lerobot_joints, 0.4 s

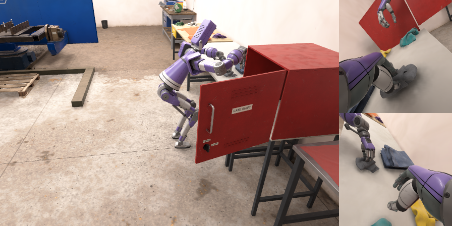R joints 146 73 -86 106 113 -69 -14, 510 -245 993, 6 7 -100, 64 76 9, 42, tips 15 18 125, 21 75 125, 4 75 126, -12 76 122. L joints 106 59 -75 116 98 -36 -22, 503 61 835, 13 -33 -93, -34 87 -36, 5, tips 16 -39 122, 21 -59 125, 4 -60 124, -12 -56 122. Torso joints 261. Base. Camera -487 -2308 1742, 13 86 -50, 99 -15 0
{"right_j1.pos": 145.9, "right_j2.pos": 72.6, "right_j3.pos": -85.8, "right_j4.pos": 105.8, "right_j5.pos": 112.6, "right_j6.pos": -69.0, "right_j7.pos": -14.1, "right_grip.pos": 43, "right_thumb_x.pos": 14.6, "right_thumb_y.pos": 18.5, "right_thumb_z.pos": 124.6, "right_index_x.pos": 20.9, "right_index_y.pos": 75.1, "right_index_z.pos": 125.4, "right_middle_x.pos": 4.0, "right_middle_y.pos": 75.3, "right_middle_z.pos": 125.6, "right_ring_x.pos": -12.4, "right_ring_y.pos": 75.6, "right_ring_z.pos": 121.8, "left_j1.pos": 106.3, "left_j2.pos": 58.9, "left_j3.pos": -75.0, "left_j4.pos": 116.5, "left_j5.pos": 98.0, "left_j6.pos": -36.4, "left_j7.pos": -21.7, "left_grip.pos": 5, "left_thumb_x.pos": 16.0, "left_thumb_y.pos": -39.4, "left_thumb_z.pos": 122.1, "left_index_x.pos": 20.7, "left_index_y.pos": -59.2, "left_index_z.pos": 124.7, "left_middle_x.pos": 4.1, "left_middle_y.pos": -60.0, "left_middle_z.pos": 124.4, "left_ring_x.pos": -12.4, "left_ring_y.pos": -55.9, "left_ring_z.pos": 121.8, "t1.pos": 261.5, "forward.pos": 0.0, "left.pos": 0.0, "turn_left.pos": 0.0}

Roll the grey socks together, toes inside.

{"right_j1.pos": 146.0, "right_j2.pos": 72.6, "right_j3.pos": -85.8, "right_j4.pos": 105.7, "right_j5.pos": 112.6, "right_j6.pos": -69.0, "right_j7.pos": -14.1, "right_grip.pos": 44, "right_thumb_x.pos": 14.7, "right_thumb_y.pos": 18.2, "right_thumb_z.pos": 124.6, "right_index_x.pos": 20.9, "right_index_y.pos": 74.7, "right_index_z.pos": 125.4, "right_middle_x.pos": 4.1, "right_middle_y.pos": 75.4, "right_middle_z.pos": 125.6, "right_ring_x.pos": -12.4, "right_ring_y.pos": 75.3, "right_ring_z.pos": 121.7, "left_j1.pos": 117.2, "left_j2.pos": 50.6, "left_j3.pos": -78.3, "left_j4.pos": 113.1, "left_j5.pos": 91.4, "left_j6.pos": -53.4, "left_j7.pos": -6.7, "left_grip.pos": 0, "left_thumb_x.pos": 16.2, "left_thumb_y.pos": -49.2, "left_thumb_z.pos": 118.3, "left_index_x.pos": 20.3, "left_index_y.pos": -50.9, "left_index_z.pos": 121.8, "left_middle_x.pos": 4.3, "left_middle_y.pos": -56.4, "left_middle_z.pos": 123.0, "left_ring_x.pos": -12.3, "left_ring_y.pos": -55.3, "left_ring_z.pos": 121.6, "t1.pos": 261.3, "forward.pos": 0.0, "left.pos": -0.1, "turn_left.pos": 0.0}
